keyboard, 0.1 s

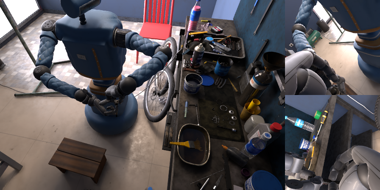R -136 792 592, 97 -4 23, 23 44 -87, 0, tips 18 36 108, 24 52 109, 6 45 63, -14 43 56. L -139 743 592, 0 100 0, 83 0 -56, 24, tips 17 -27 123, 25 -68 125, 6 -67 124, -13 -40 66. Camera 876, 0 76 65, 100 0 0

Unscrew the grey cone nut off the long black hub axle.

L> r1 e12
